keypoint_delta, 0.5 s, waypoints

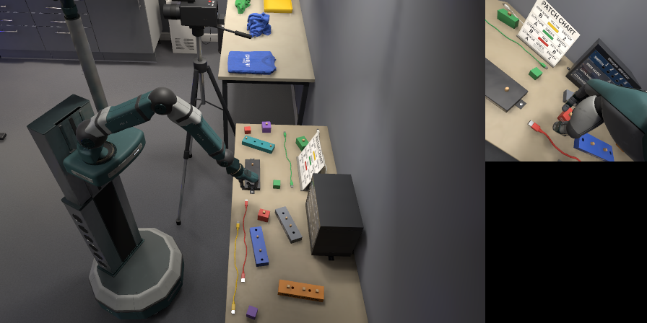R 49 1285 1049, -5 100 3, 100 5 -5, 15, tips 15 26 125, 16 68 126, 6 44 74. Base. Camera 1423, 1 73 69, 100 -2 0

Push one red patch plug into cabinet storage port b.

R495622504496500499505501499t501500500i500500500m500500499
